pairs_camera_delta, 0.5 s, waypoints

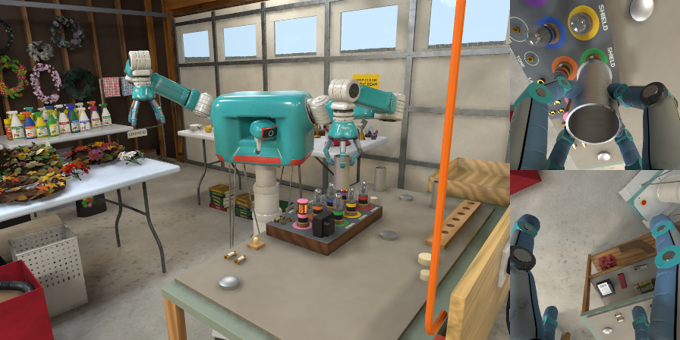R -404 -186 1400, 3 96 27, 93 7 -36, 126, tips 0 -73 123, 72 0 123, 0 72 123, -72 0 123. L 265 -24 1141, 4 96 27, 98 2 -21, 40, tips 0 25 122, 27 0 122, 0 -28 122, -27 0 122. Base. Camera 546, -4 -96 -27

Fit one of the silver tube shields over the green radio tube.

R: position x=+1 y=+0 z=+0 rotation rx=+0.0 ry=+0.0 rz=-0.2 thumb thumb_x=+0 thumb_y=+0 thumb_z=+0 index index_x=+0 index_y=+0 index_z=+0 middle middle_x=+0 middle_y=+0 middle_z=+0 ring ring_x=+0 ring_y=+0 ring_z=+0 | L: position x=-12 y=+11 z=-2 rotation rx=+0.1 ry=-0.2 rz=+0.6 grip=-15 thumb thumb_x=+0 thumb_y=-16 thumb_z=-7 index index_x=-23 index_y=+0 index_z=-11 middle middle_x=+0 middle_y=+24 middle_z=-10 ring ring_x=+23 ring_y=+0 ring_z=-11 | base forward=+0 left=+0 turn_left=-0.1
